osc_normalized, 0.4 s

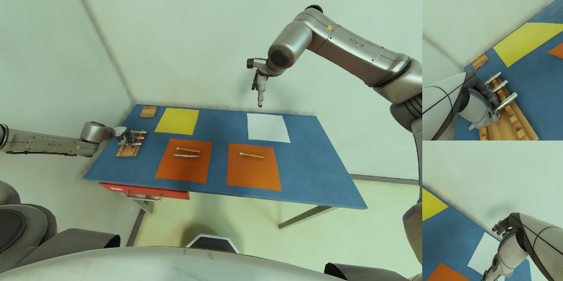R 670 -125 465, 0 0 -100, 100 0 0, 104, tips 9 -10 133, 25 112 135, 6 113 135, -11 113 131. L 588 524 161, -2 0 -100, -100 -7 2, 7, tips 16 -37 134, 25 -60 135, 7 -60 135, -11 -59 132. Base. Head 6 50. Camera 133 10 794, 64 7 -77, 11 -99 0

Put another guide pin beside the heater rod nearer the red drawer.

[0.000, 0.000, 0.000, 0.000, 0.000, 0.000, -1.00, 0.000, 0.000, 0.000, 0.000, 0.000, 0.000, 0.000, 0.000, 0.000, 0.000, 0.000, 0.000, 0.008, -0.049, 0.158, 0.000, 0.000, 0.000, 1.00, 0.000, 0.000, 0.000, 0.000, 0.000, 0.000, 0.000, 0.000, 0.000, 0.000, 0.000, 0.000, 0.000, 0.000, 0.000, 0.000, 0.000]
